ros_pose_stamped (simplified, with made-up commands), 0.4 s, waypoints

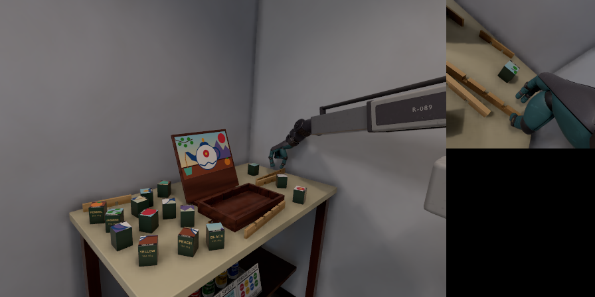R 859 -2 49, -1 1 -100, 90 43 0, 32, tips 15 24 122, 23 71 123, 6 71 123, -9 32 78, -18 32 71. Base. Camera -120 710 390, 90 -38 -22, -38 -92 4
pose: {position: {x: 0.8590, y: -0.0019, z: 0.0489}, orientation: {x: -0.536, y: -0.844, z: -0.001, w: 0.004}}
gripper: {position: 0.0324}
thumb: {thumb_x: 0.0150, thumb_y: 0.0237, thumb_z: 0.1219}
index: {index_x: 0.0233, index_y: 0.0710, index_z: 0.1229}
middle: {middle_x: 0.0059, middle_y: 0.0711, middle_z: 0.1233}
ring: {ring_x: -0.0086, ring_y: 0.0316, ring_z: 0.0781}
little: {little_x: -0.0185, little_y: 0.0321, little_z: 0.0706}
base: {forward: 0.0000, left: 0.0000, turn_left: 0.000}

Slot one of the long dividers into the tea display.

pose: {position: {x: 0.8598, y: -0.0017, z: 0.0377}, orientation: {x: -0.536, y: -0.844, z: -0.001, w: 0.005}}
gripper: {position: 0.0237}
thumb: {thumb_x: 0.0150, thumb_y: 0.0287, thumb_z: 0.1219}
index: {index_x: 0.0233, index_y: 0.0670, index_z: 0.1229}
middle: {middle_x: 0.0059, middle_y: 0.0651, middle_z: 0.1233}
ring: {ring_x: -0.0087, ring_y: 0.0315, ring_z: 0.0776}
little: {little_x: -0.0173, little_y: 0.0325, little_z: 0.0707}
